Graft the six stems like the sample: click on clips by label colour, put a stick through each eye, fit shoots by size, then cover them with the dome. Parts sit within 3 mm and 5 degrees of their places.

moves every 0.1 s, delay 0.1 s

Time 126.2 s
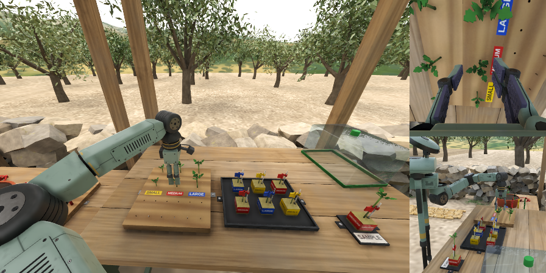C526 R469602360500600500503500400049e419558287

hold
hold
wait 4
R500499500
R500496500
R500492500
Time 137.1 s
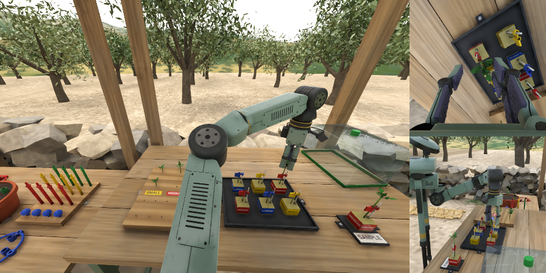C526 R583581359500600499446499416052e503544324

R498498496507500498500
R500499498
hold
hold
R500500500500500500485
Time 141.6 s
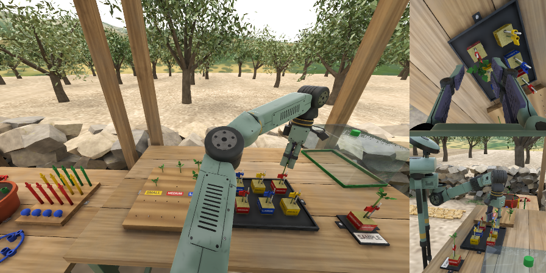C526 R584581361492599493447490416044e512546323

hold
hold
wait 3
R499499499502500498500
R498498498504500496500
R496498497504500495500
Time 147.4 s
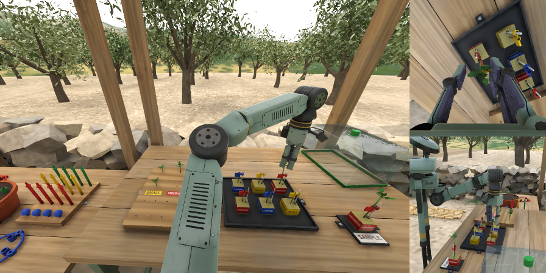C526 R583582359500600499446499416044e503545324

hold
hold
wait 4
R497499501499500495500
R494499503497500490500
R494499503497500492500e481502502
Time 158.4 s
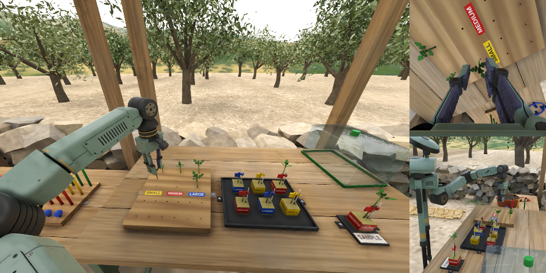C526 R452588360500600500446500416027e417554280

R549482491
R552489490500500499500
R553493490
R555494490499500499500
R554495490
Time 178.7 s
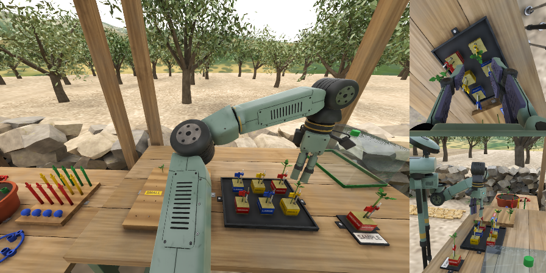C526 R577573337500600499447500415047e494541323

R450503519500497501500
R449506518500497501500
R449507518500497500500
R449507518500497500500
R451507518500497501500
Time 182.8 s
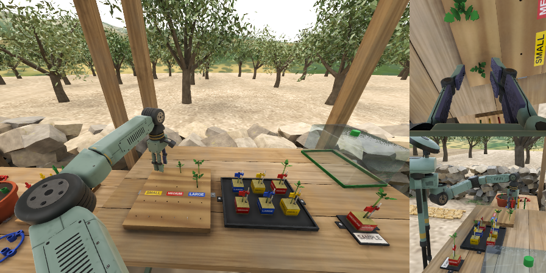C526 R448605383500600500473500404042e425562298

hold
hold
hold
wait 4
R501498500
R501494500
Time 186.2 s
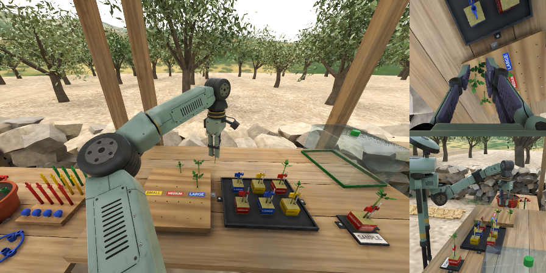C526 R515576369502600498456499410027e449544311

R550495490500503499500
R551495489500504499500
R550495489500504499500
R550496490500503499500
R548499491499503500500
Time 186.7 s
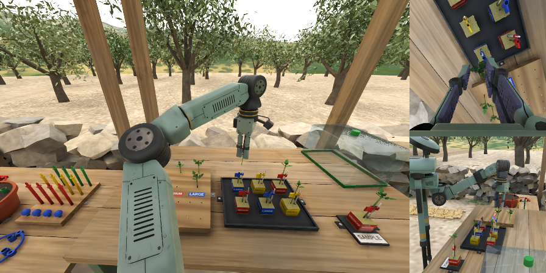C526 R542573363503600497450499413027e466542318

R541507492499503500500
R531514493500503499500
R518517496
R508515499500501499500
R502509500
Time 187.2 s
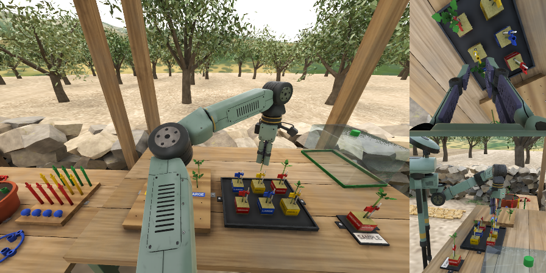C526 R559579360503600496447498415027e480543323

hold
hold
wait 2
R500503500499500500500
R500505500
R500507500499500500500
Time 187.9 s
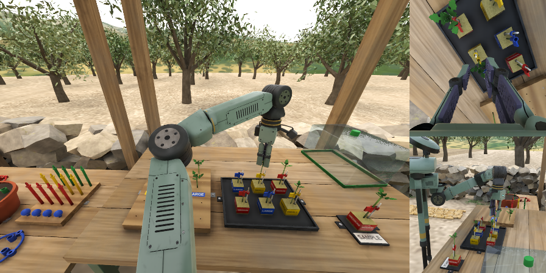C526 R559581360503600496446498416027e480544324

R500507500
R500507500
R500506500
R500504500
hold
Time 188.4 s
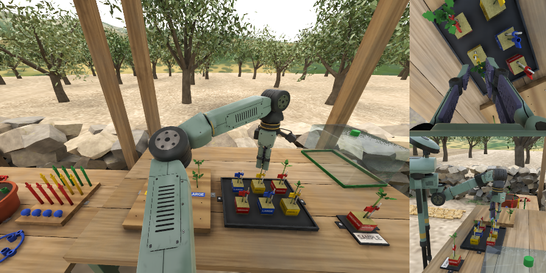C526 R560584360503600495446497416027e479546324

hold
hold
R500500500500500500503
hold
hold
hold
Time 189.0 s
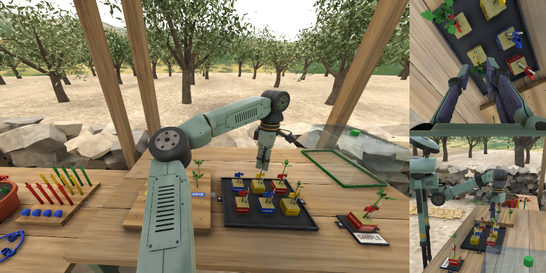C526 R560585360503600495446497416030e479546324

hold
hold
R500500500500500500512
hold
hold
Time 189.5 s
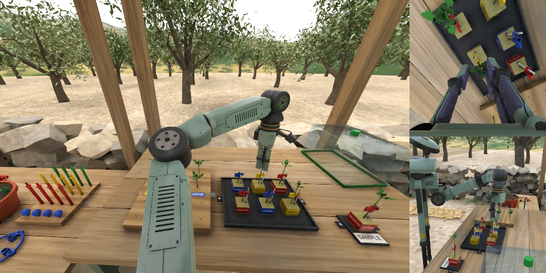C526 R560585360503600495446497416030e479546324

hold
hold
hold
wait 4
R500491500
R498481500500499500526
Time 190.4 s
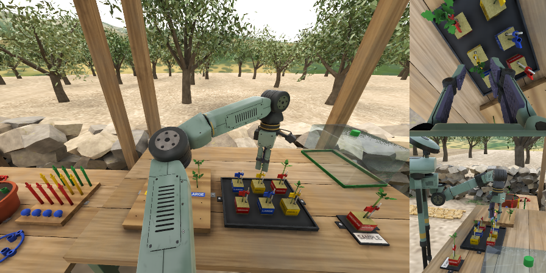C526 R560584360503600495446497416042e479546324

R493475500500494501500
R486476500500489501500
R474488500501485500500
R465500500501483500500
R461508500500482501500
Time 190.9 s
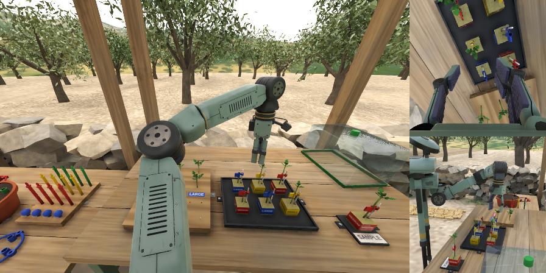C526 R551575360504600496463498407066e475541321

R461510500500481501500
R462511500500481501500e466507490
R461511499500481501500e467512491
R461511500500482501500
R461511500500481501500
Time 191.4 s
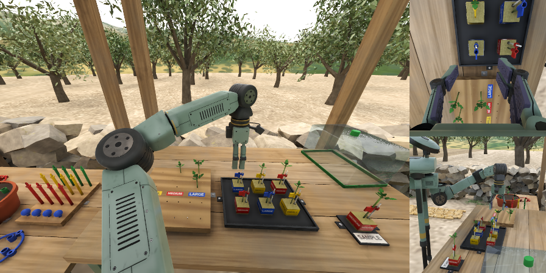C526 R530580360503600498497498400068e456543315

R462510500500481502500
R461511499500481502500
R461511499500482501500
R462510500500482501500
R462510500500481501500
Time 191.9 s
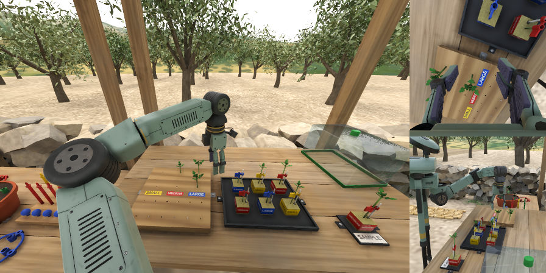C526 R509586360502600500532499405068e441544305

R462510500500482501500
R467509500500485501500
R475507500500488501500
R487504500500493501500
hold
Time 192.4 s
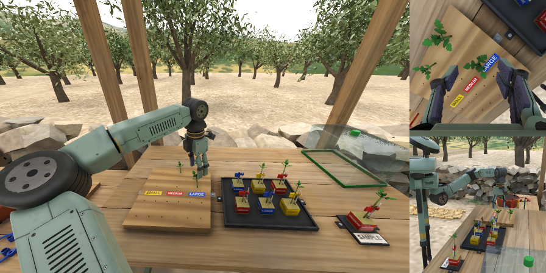C526 R492591360500600500558500418068e431545295

R500500500
hold
hold
R500505500
R499511500
R499514500
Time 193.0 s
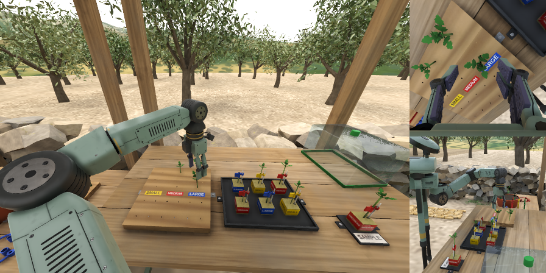C526 R491592360500600500558500419068e430545295

R499514500
R500511500
R500508500
R500504500
hold
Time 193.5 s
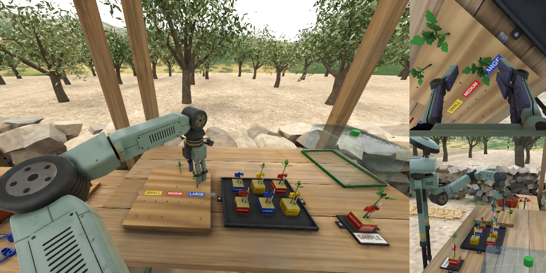C526 R491598360500600500558500419068e429548295

hold
R500500500500500500480
hold
hold
hold
hold
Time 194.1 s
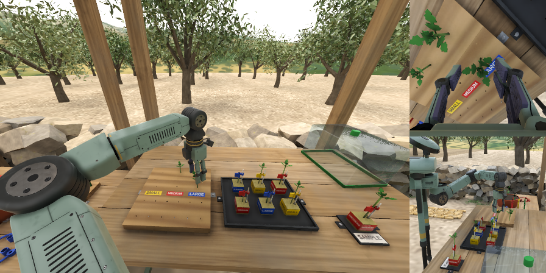C526 R491599360500600500558500419054e429548295

hold
hold
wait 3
R500497500
R500493500
R500491500
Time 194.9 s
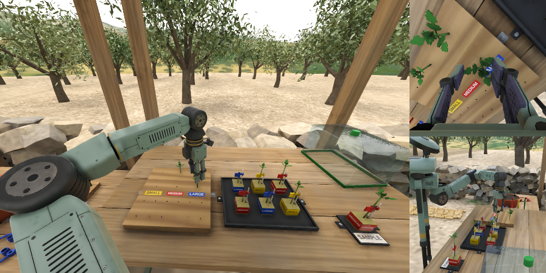C526 R491598360500600500558500419048e429548295

R500490500
R500488500
R500486500
R500488500
R500494500
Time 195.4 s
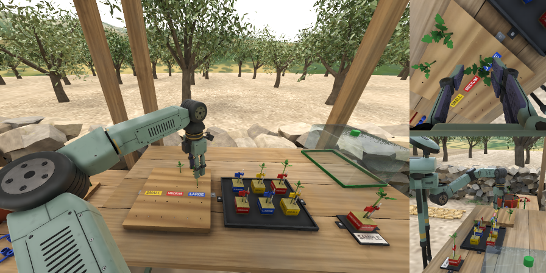C526 R491591360500600500558500419048e430545295

hold
hold
R508497498500504500500
R516494495500508500500
R525490491500512500500
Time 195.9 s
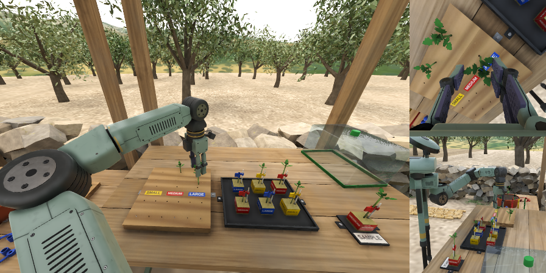C526 R493589359500600500555500416048e431545295

R533486489500515500500
R538484488500518500500
R538484487500518500500
R538484487500518500500
R537484487500518500500
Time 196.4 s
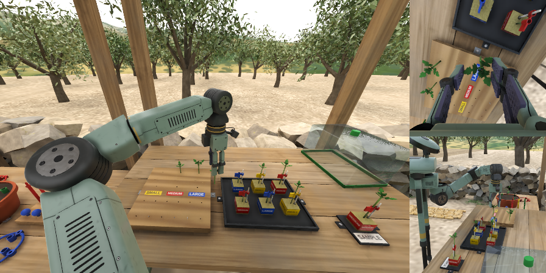C526 R512582353500600500527501404048e439541301

R538484488500518500500
R538484488500518500500
R538484487500518500500
R538484487500517499500
R538484487500518499500
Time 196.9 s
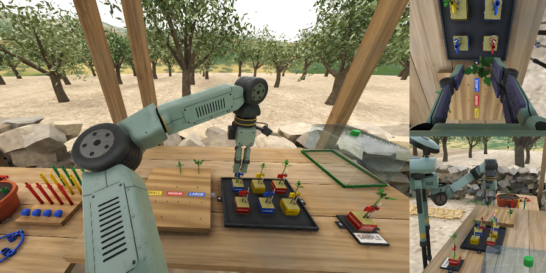C526 R533573346500600501493501400048e452538309

R537485488500518500500
R539487487500518500500
R538492487500517499500
R533504489500516499500
R527515491500515500500
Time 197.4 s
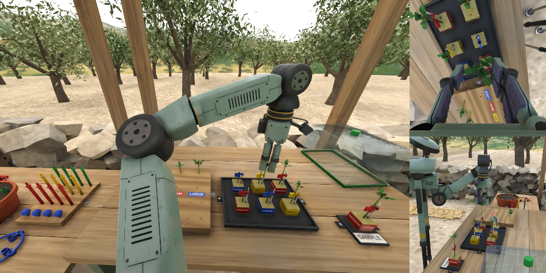C526 R553566339500600501461501408048e469535316

R517519495500512500500
R507515498500508499500
R501509500500504499500
hold
hold
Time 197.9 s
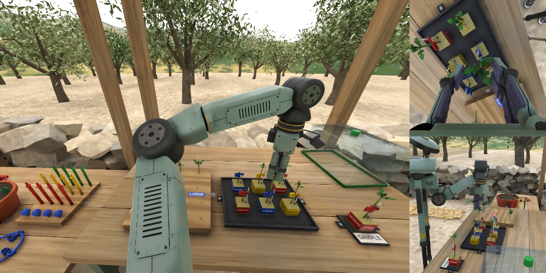C526 R559574337501600501446501416048e474539319

hold
R499503500
R499506500499500500500
R500508500
R500508500
R500507500
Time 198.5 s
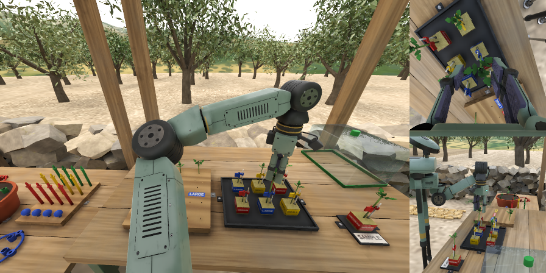C526 R559576337501600500447500416048e474540320

R500506500
R500504500
hold
hold
hold
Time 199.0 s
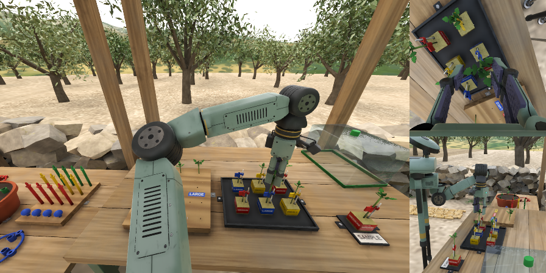C526 R559578337501600500447500415048e473541320

R500500500500500500503
hold
hold
hold
hold
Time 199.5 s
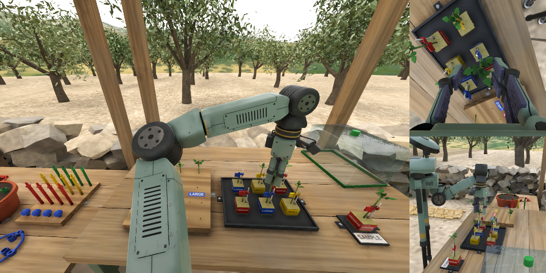C526 R559578337501600500447500415051e473541320

hold
R500500500500500500512
hold
hold
hold
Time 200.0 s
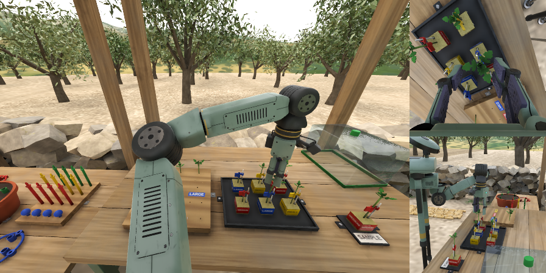C526 R559578337501600500447500415056e473541320

hold
hold
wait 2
R502500499501500503500
R505499498503500505500
R506499497504500506500
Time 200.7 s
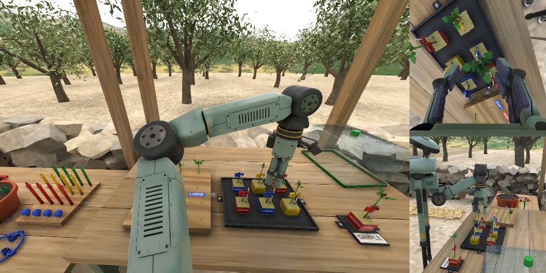C526 R560578336498600501447500415063e474541320

R505499498503500506500
R503499499502500504500
hold
hold
R499500500500500500485
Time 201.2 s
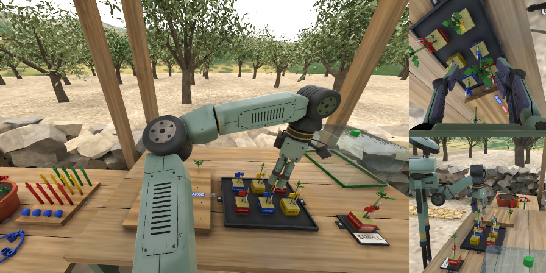C526 R561578336491599505447499415063e480537320

hold
hold
hold
hold
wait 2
R498499501498500498500
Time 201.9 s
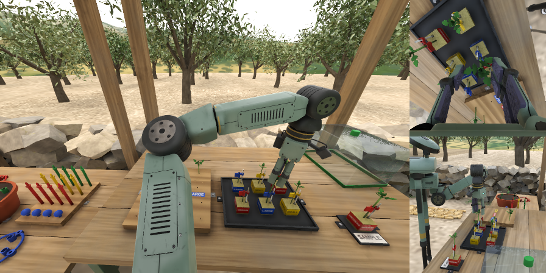C526 R561578336491599505447499415048e480537320

R497499502497500495500
R495499503496500494500
R496499502497500495500
R497501502498500497500
R499503500
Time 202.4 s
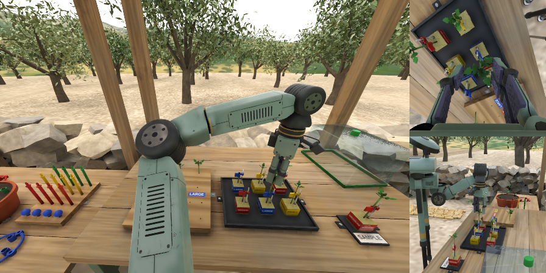C526 R559577337498600500447499415048e475540320

R500502500
R500501500500500500503
hold
hold
hold
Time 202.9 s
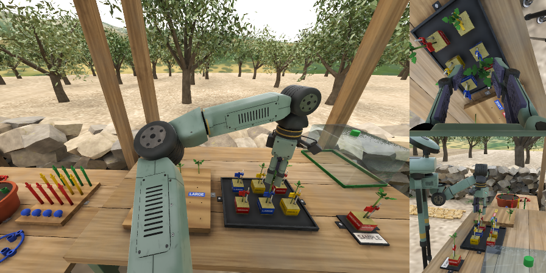C526 R559578337499600499446499416051e474541321

hold
hold
R500500500500500500512
hold
hold
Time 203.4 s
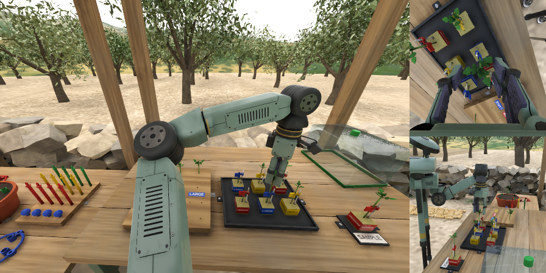C526 R559578337499600499446499416056e474541321

hold
hold
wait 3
R501491500
R500481501500499500505
R496472503500494500500
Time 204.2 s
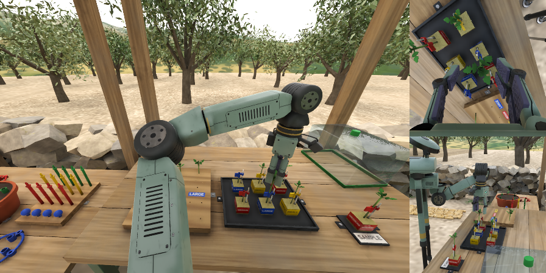C526 R559576337499600499447499415063e474540320

R490470506500488500500
R480480513500484500500
R472495518500482500500
R469506521500481500500
R469511521500482500500
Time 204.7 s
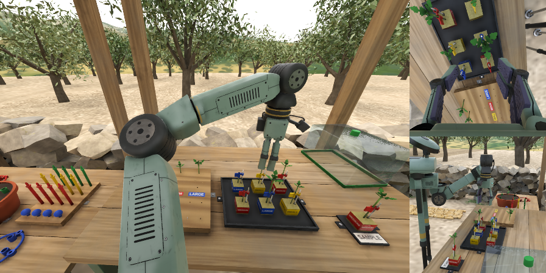C526 R550566343500600499470499404068e470535316

R469513521501482500500
R470514520501481500500
R470513520500481500500
R469513520500482500500
R469513520500482501500
